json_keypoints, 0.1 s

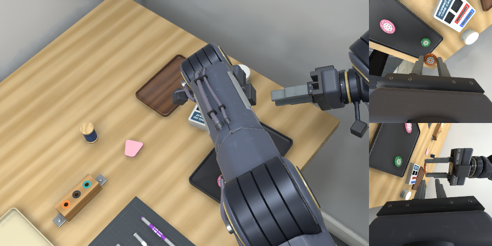R 469 -214 151, 82 47 -32, 11 42 90, 24. L 517 -164 118, -14 -35 -93, 52 -82 24, 35. Camera 240 301 922, 39 -39 -84, -80 -59 -9
{"right": {"points": [370.6, -270.7, 188.7, 466.9, -223.1, 131.1, 471.7, -205.0, 170.6]}, "left": {"points": [533.6, -121.8, 228.7, 531.3, -186.5, 124.0, 503.0, -141.6, 111.2]}}

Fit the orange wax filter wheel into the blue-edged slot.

{"right": {"points": [384.1, -261.7, 182.8, 480.5, -214.3, 125.2, 485.3, -196.1, 164.6]}, "left": {"points": [545.0, -124.1, 242.0, 532.6, -183.8, 138.1, 521.5, -168.1, 132.4]}}
